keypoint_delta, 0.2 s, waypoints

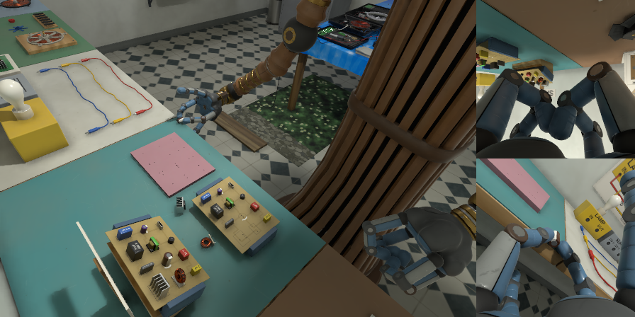R -168 640 851, -67 0 -74, -74 0 67, 12, tips 0 -16 178, 119 0 176, 0 15 178, -115 0 177. L 281 513 227, -76 63 -17, 59 54 -60, 0, tips 0 7 97, 5 -5 107, 0 -12 126, -9 4 119. Base. Camera 652, 4 70 71, 100 -6 0

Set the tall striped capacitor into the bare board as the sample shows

R500493500491502509509503492t500507496i500500500m499489494r500500500 L501501500501501496496496502t500506569i506503420m501502401r500494404 B500500500
